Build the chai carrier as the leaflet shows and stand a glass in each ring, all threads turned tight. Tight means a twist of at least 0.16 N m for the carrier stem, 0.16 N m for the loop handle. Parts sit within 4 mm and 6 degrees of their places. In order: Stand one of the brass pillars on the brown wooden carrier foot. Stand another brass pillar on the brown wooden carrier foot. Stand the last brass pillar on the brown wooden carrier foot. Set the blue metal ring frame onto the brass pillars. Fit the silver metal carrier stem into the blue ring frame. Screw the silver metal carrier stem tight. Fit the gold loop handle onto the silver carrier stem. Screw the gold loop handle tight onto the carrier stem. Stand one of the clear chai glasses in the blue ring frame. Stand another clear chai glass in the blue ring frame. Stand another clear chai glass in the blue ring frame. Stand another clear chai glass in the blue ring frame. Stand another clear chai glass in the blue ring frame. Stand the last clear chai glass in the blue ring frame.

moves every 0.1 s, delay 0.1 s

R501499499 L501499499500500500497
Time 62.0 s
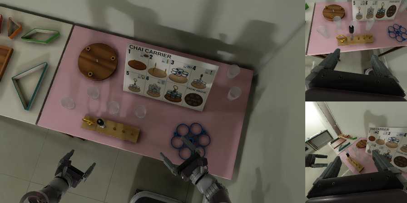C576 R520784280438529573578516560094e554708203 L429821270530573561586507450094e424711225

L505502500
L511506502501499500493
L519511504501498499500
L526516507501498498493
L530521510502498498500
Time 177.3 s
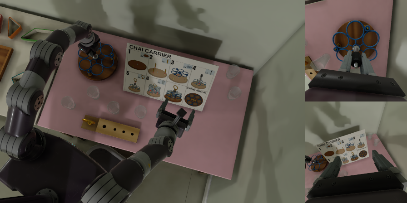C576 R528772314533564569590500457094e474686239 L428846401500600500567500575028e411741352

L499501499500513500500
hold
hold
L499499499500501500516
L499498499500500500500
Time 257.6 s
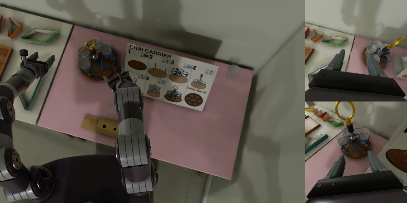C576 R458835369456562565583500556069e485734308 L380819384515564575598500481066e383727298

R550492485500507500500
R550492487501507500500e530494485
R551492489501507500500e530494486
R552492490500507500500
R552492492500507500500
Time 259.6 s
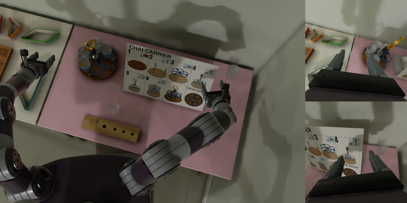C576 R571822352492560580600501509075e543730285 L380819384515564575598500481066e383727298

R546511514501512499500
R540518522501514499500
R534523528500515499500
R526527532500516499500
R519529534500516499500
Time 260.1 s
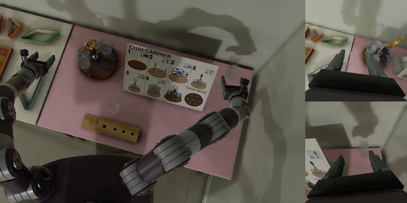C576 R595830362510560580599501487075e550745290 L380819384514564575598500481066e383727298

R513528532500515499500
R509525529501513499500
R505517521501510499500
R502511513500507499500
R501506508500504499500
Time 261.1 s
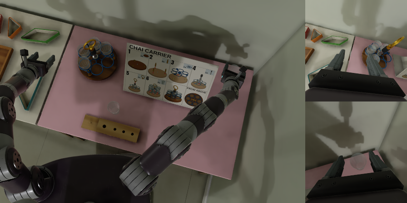C576 R603847381532559574591501460075e545769302 L380819384514564575598500481066e383727298

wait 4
R498498499
hold
R498498499
hold
hold
R500505500500500500497
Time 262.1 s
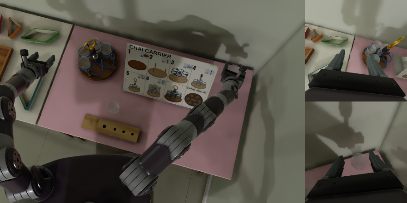C576 R603847381533559574591501460075e545769302 L380819384514564575598500481066e383727298

R501512501500500500495
R502516502
R502517502500500499500
R502514503
R501510502
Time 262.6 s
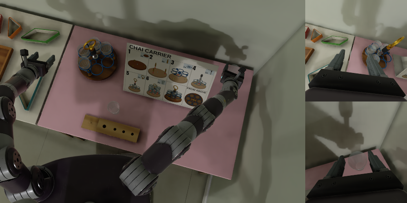C576 R604854382533559574592500460070e545777303 L380819384514564575598500481066e383727298

R500505501
hold
hold
hold
hold
R499498499500500500484
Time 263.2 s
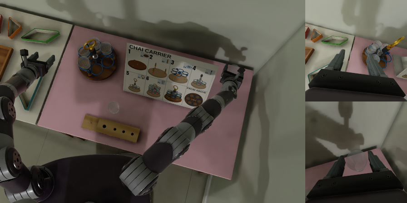C576 R605858384533559574591500460070e545782303 L380819384514564575598500481066e383727298

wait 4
R499499498500500500495
hold
hold
R498491496
R496484493499499500500
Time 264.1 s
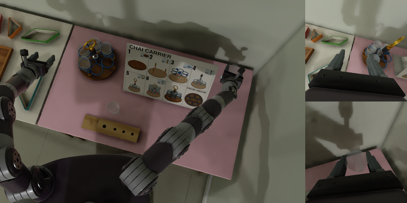C576 R605857384533558574591500460058e545782303 L380819384514564575598500481066e383727298

R491481484500496500500
R484482472500493500500
R480481463500491500500
R478481459501490500500
R476482458501489501500
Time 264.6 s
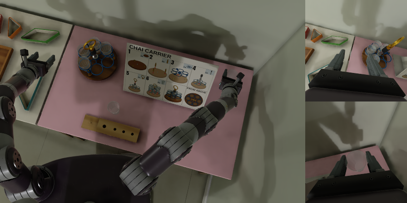C576 R599850372527559576595499467058e546766297 L380819384514564575598500481066e383727298

R476482458500489501500
R475481457500489500500
R473481458500489500500
R470482461500488501500
R466482464501487501500
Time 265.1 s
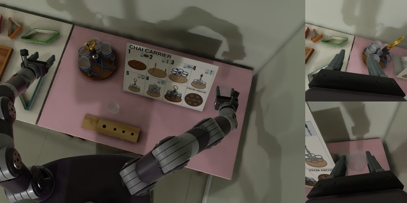C576 R586841349512559580599499486058e547748284 L380819384514564575598500481066e383727298

R460483469501487500500
R455485476500486500500
R451488485500486501500
R449490494501486501500
R447492502501487500500
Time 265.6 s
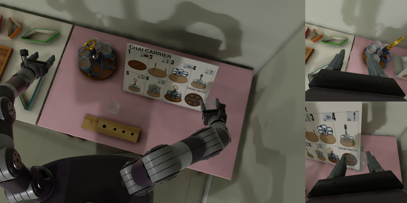C576 R564833335493559580600500509058e542736276 L380819384514564575598500481066e383727298

R447493507500488500500
R447494510500488501500
R448495512501489501500
R449496513501489500500
R448496513500489500500
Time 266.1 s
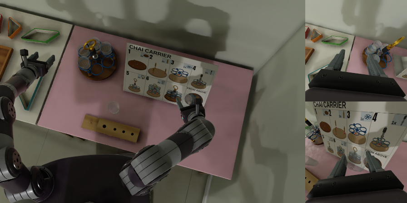C576 R536831340475559577595500531058e532731282 L380819384514564575598500481066e383727298

R448496513500489501500
R448496512501489501500
R449495512501489500500e473500511
R449495513501489500500e470500509 Le499499502
R449496513500489500500
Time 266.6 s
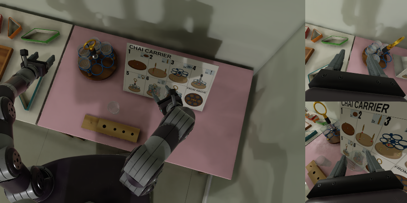C576 R508829347461559570587500549058e519730290 L380819384514564575598500481066e383727298

R449497513500490500500
R451498515501491501500
R452498517501492501500
R452500518500494500500
R453501520501495500500
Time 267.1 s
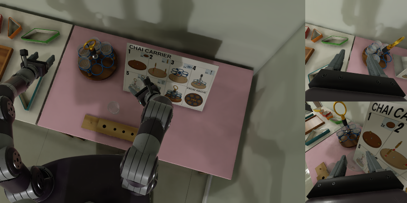C576 R481829356449559562577500563058e504730297 L380819384514564575598500481066e383727299

R454502521501496500500
R455504522500497500500
R456505524
R457505525
R458505526
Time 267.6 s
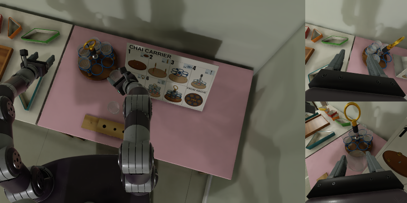C576 R456832369445560559573500568058e489736304 L380819384514564575598500481066e383727298

R459506526
R462506524501501500500
R466505521
R476503515
R485501509
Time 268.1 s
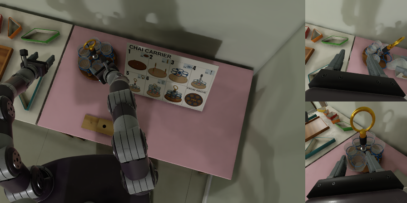C576 R435836383446559559574500568058e476745310 L380819384514564575598500481066e383727298

R491499506
R494499504
R496500501
R498499501
hold
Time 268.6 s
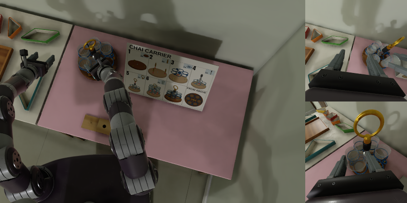C576 R429837386446559559574500567058e473748311 L380819384515564575598500481066e383727298

R500498499
hold
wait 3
R501499499
R502499499
R502499499
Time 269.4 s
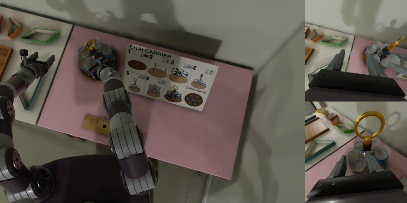C576 R429837387446559560574500567058e472748311 L380819384515564575598500481066e382727298

hold
hold
R502507499500501500500
R503515500
R502521500
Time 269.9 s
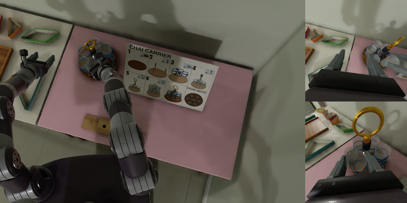C576 R430840387446559560574500567058e473750312 L380819384515564575598500481066e382727298

R501522499
R501522498
R501519498
R501514498
R501509498
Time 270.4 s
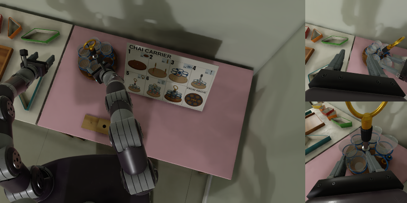C576 R430852387446559560574500567058e472761313 L380819384515564575598500481066e383727298

R500504499
R500501499
hold
R501501498500500500500
hold
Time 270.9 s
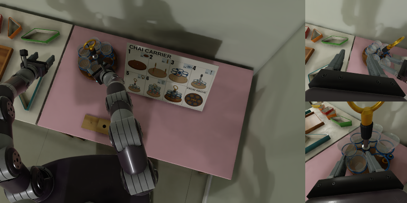C576 R430853387446559560574500567058e472763313 L380819384515564575598500481066e382727298

R501501499500500500510
R500501499500500500508
R500500499
hold
hold
hold
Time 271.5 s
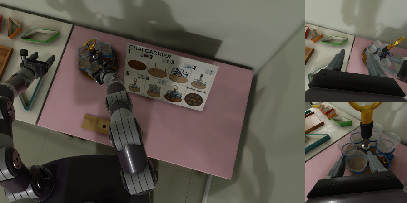C576 R430854387446559560574500567066e472764313 L380819384515564575598500481066e382727298

hold
R503492496
R506484493
R510476490
R513470488 L502499498
R518465490500503500500 L508502494500502500500
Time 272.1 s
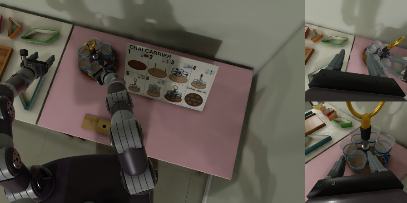C576 R432848385446559560574500567066e474757312 L380819384515564575598500481066e382727298

R522462493499506499500 L516505489500504500500
R526461495498508499500 L525508482499507500500
R529462497499509499500 L532512477499509500503
R532464497499510499500 L535513475499510501500
R535466497499510499500 L538514474499511501500
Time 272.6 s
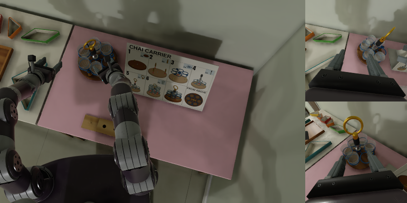C576 R444828381454560565582500558066e479737304 L390823377522565573596500472067e386727297

R538470496498510499500 L538515473499511500500
R541474496498511499500 L538515472499511500500
R543476496499511499500 L539515472499511500500
R545479495499510499500 L538515473499511500503
R545480495499510500500 L538514473499511500500
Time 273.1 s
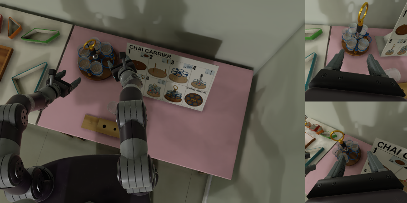C576 R466813379468562571591500541066e487722294 L411831363535567566588500453069e393730294

R543482496499509500500 L538514472499511500500
R535485496498508499500 L538514472499511500500
R526487497499506499500 L537515473499511500500
R516491498500504499500 L537515473499511500500
R510494499500503500500 L536514473499511500503
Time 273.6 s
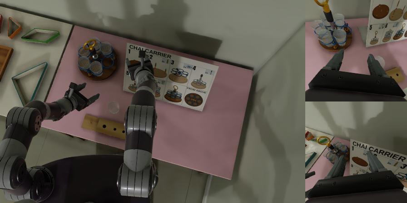C576 R486804376479564574596500527066e494714289 L432840348547568556577500436072e402735293

R506496499 L534513474499511500500
L531512476500509500500
L523508482500507500500
R500499498 L514505489500505500500
L508503493
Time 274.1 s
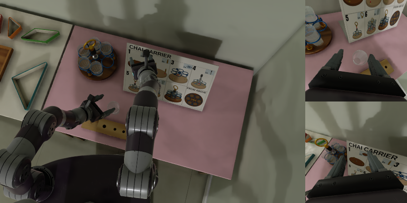C576 R489803376481564574597500524066e495713288 L449847336555569547564500423075e411740291

L505502495499502500500
L503500496
L502500497
hold
hold
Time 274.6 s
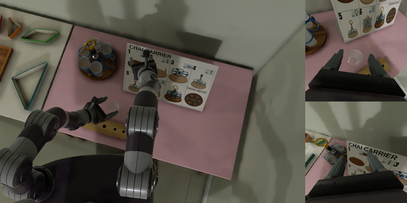C576 R489803376481564574597500524066e495713288 L452848334557570544562500421075e413741291

hold
hold
hold
R498499499
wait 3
L502506501501500500497
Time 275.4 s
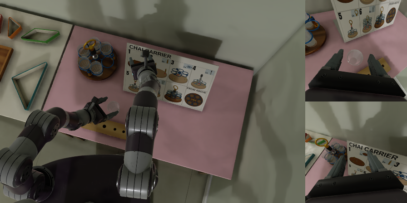C576 R489803376481564574597500525066e494713288 L452848334557570544562500421075e413741291

L504514502501500500495
L505518502
L505519502
L504516502500500500500
L502512501
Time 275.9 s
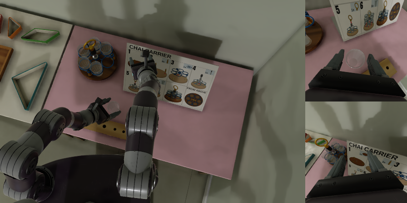C576 R489803376481564574597500524066e494713288 L455857335557569544562500421070e415749293

L501506500
L500501500
hold
hold
L499500499500500500483
hold
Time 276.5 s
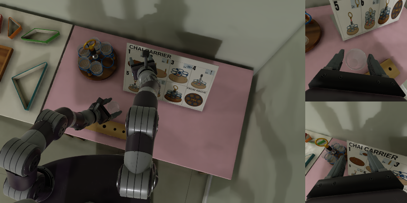C576 R489803376481564574597500524066e494713288 L455860336557569544562500421070e416752294

L500499499
hold
hold
L499499499500500500494
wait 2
L500492500
L500485503
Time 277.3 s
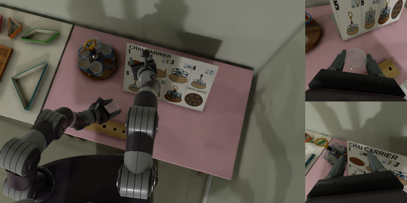C576 R489803376481564574597500524066e494713288 L455860336557570544562500421059e416752294

L499484511500499500500
L499484520500497500500
L499483529500496500500
L499482534501496499500
L498481537501495499500
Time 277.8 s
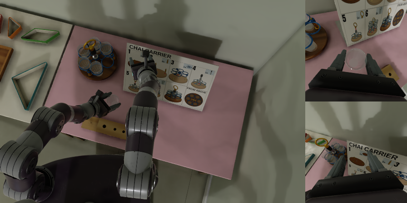C576 R489803376481564575597500524066e494713288 L455852344555570546565500424059e415746295

L498480538500495500500
L498479539500495500500
L498481539501494500500
L496483539501493500500
L494485539500493500500
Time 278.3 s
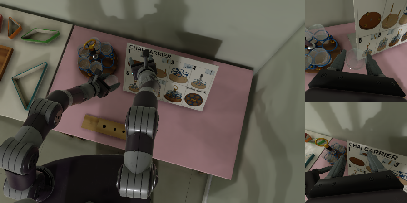C576 R489803376481564575597500524066e494713288 L454842366551569551571500430059e414742302

L492489539500492500500
L489493538501491500500
L485497536501490500500
L483500532500490500500
L487502522500493500500
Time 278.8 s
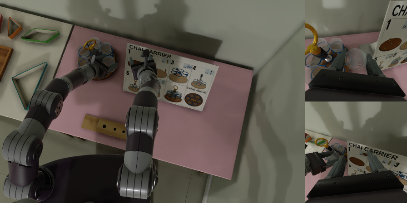C576 R489803376481564575597500524066e494713288 L449838388542569559581500442059e414744310

L491501513501495500500
L494500507
L496500504500498500500
L497500502
L498500501
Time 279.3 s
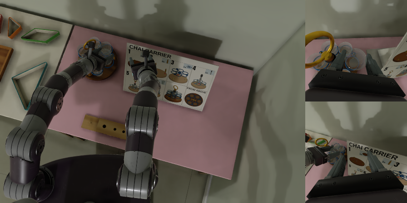C576 R489803376481564575597500524066e494713288 L445839396537569562586500450059e413748313

hold
hold
hold
hold
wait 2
L499507498
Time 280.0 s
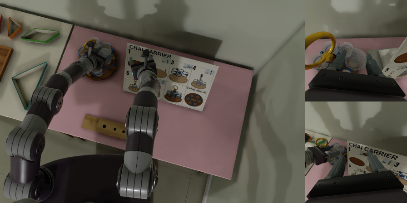C576 R489803376481564574597500524066e494713288 L444839397536569562587500450059e413748314

L499515498500499500500
L499520499
L499523499
L499522499
L499519499
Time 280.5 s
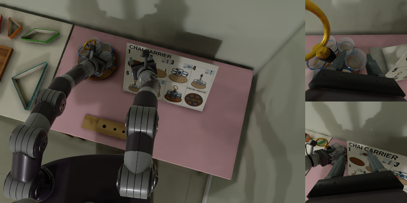C576 R489803376481564574597500524066e494713288 L444849397536570562587500451059e413757314

L500514498
L500509498
L499504499
hold
hold
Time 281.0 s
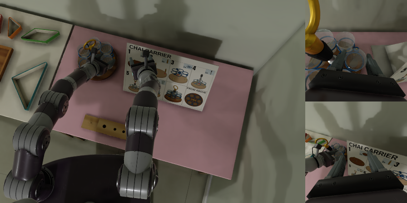C576 R489803376481564575597500524066e494713288 L444855397536569562587499450059e413764314

hold
L499500499500500501510
L499500499500500501507
hold
hold
hold
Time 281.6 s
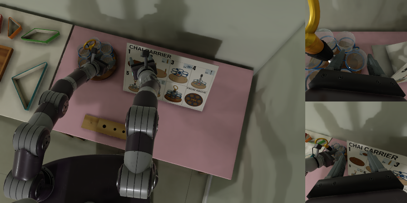C576 R489803376481564574597500524066e494713288 L444856397535570562587500450066e413764314

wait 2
L498492496
L496483492
L494476489
L494472486500500500503
L499472483
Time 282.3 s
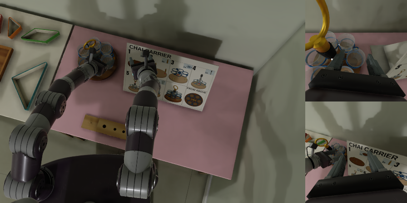C576 R489803376481564574597500525066e494713288 L443850394535570563587500451066e412757312

L505474480500500500503
L512474476
Re500500500 L517472473500501500504e508471480
L520471471
L519473470499500500503
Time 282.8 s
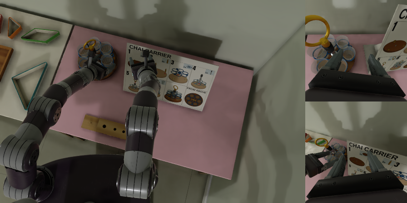C576 R489803376481564574597500525066e494713288 L447835383535569563587501451076e413742302

L516478474e504485474
Re500498502 L513482481e501493476
L509488487e501496485
L505492492e501496493
L502496495e501498497
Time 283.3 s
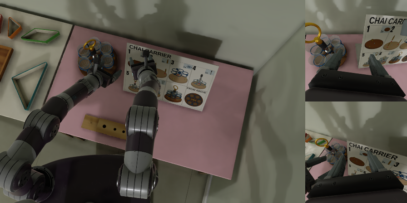C576 R489802376481564575597500525066e494712289 L455823372535569563587500451079e415734289

L501498497e501499499
Le501499500
L500498498
hold
hold
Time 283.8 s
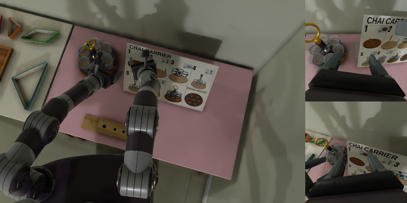C576 R489803376481564574597500524066e494712289 L455823371535570562587500451079e415734288

hold
hold
hold
hold
hold
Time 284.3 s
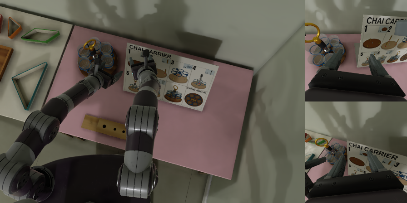C576 R489803376481564574597500524066e494713289 L455823371535570562587500451079e415734288

hold
hold
hold
hold
hold
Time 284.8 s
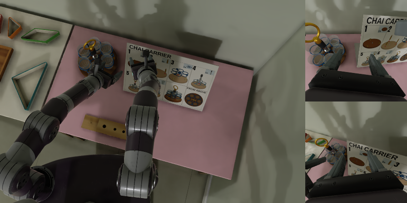C576 R489803376481564574597500524066e494713289 L455822371535570562587500451079e415734288

done
